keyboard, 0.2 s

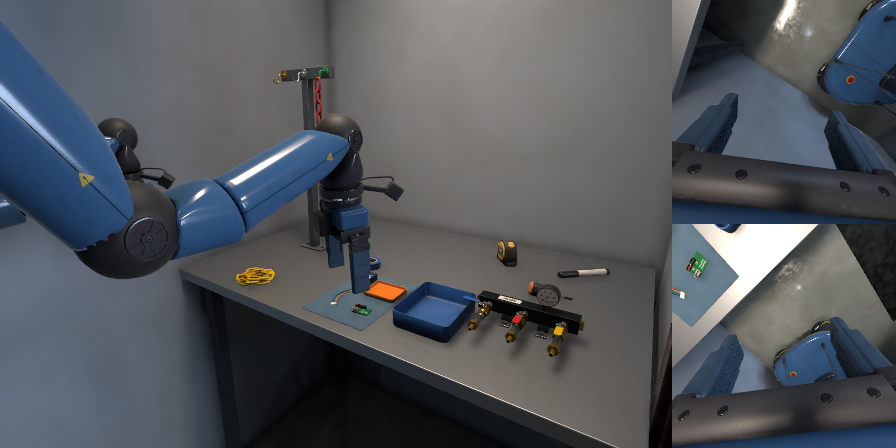R 12 275 620, 5 100 5, 37 3 -93, 94. L -433 276 812, 3 100 2, -26 2 -96, 94. Base. Camera 457, -1 29 96, 100 3 0

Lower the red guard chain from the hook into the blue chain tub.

B 31 0 0.9
